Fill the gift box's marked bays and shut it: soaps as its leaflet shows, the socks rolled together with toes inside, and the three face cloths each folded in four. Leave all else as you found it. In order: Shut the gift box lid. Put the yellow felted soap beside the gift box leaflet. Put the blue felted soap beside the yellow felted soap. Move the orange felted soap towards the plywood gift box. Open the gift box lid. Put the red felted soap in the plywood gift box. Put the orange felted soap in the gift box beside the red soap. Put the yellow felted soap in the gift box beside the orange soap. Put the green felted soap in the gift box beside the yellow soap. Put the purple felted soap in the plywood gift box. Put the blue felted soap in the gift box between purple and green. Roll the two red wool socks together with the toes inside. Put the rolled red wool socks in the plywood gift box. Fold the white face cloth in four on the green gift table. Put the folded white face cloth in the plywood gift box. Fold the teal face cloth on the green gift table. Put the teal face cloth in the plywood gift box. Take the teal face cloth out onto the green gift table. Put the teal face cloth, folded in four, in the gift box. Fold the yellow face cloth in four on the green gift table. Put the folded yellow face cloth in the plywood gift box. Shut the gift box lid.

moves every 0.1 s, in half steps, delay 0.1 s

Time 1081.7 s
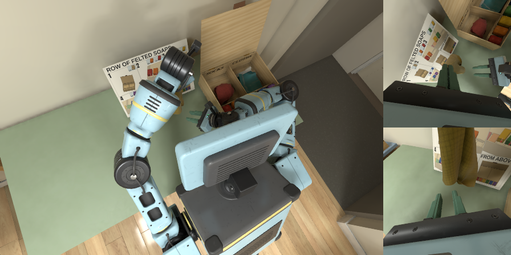C571 R521709335428560533542500591025e626685357 L507656356505589546564532430002e475642269

hold
hold
hold
hold
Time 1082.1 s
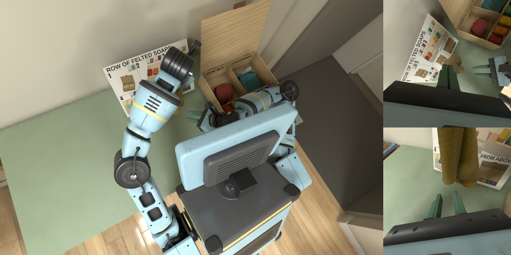C571 R521709335428560533542500591025e626685357 L507656356505589546564532430002e475642269

hold
hold
hold
hold
